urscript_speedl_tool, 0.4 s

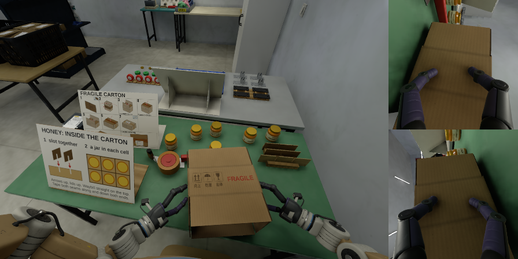R 238 603 253, -75 14 65, 1 98 -21, 64, tips 0 -40 146, 0 40 146. L -37 605 241, 71 14 69, -1 -98 21, 61, tips 0 38 145, 0 -40 146. Base. Camera 717, 0 72 69, 100 0 0

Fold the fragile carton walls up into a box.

speedl(in_tool([-0.041, -0.096, 0.027, -0.32, -0.04, 0.35]), a=5) # right
rq_move(127) # right
set_thumb([0.000, 0.000, 0.000]) # right
set_index([0.000, 0.000, 0.003]) # right
speedl(in_tool([0.016, 0.096, -0.050, 0.32, 0.05, -0.39]), a=5) # left
rq_move(111) # left
set_thumb([0.000, 0.006, 0.000]) # left
set_index([0.000, 0.000, 0.000]) # left
set_base([0.000, 0.000, 0.000])
